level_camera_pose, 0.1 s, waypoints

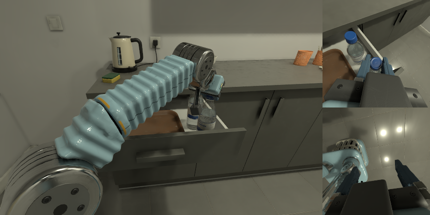R 401 221 215, 0 100 0, 99 0 11, 94. L 174 211 471, 47 63 62, 79 0 -61, 31. Camera 421, 0 49 87, 100 0 0
R600555304500600500599500511094 L543553368547563562579500439031

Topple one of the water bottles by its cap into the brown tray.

L543553368547562562579500439024
